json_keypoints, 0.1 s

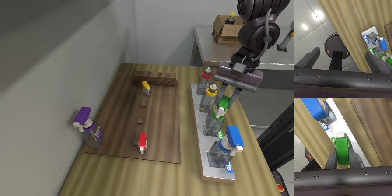R 311 -324 208, 18 3 -98, 15 -99 0, 24. L 441 -51 385, 0 0 -100, 0 -100 0, 110. Base. Camera 723 -284 562, -52 -49 -70, -67 74 -2
{"right": {"points": [289.6, -327.5, 325.8, 307.4, -302.3, 207.8, 314.0, -345.9, 207.7]}, "left": {"points": [441.1, -51.1, 505.1, 440.8, -115.7, 384.9, 440.9, 14.3, 385.3]}, "base": [0.0, 0.0, 0.000]}

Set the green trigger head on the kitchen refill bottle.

{"right": {"points": [291.9, -317.2, 325.1, 314.2, -313.2, 206.9, 308.5, -332.9, 206.9]}, "left": {"points": [441.1, -51.0, 505.2, 440.9, -115.7, 385.0, 440.9, 14.3, 385.4]}, "base": [-0.1, -0.1, 0.000]}
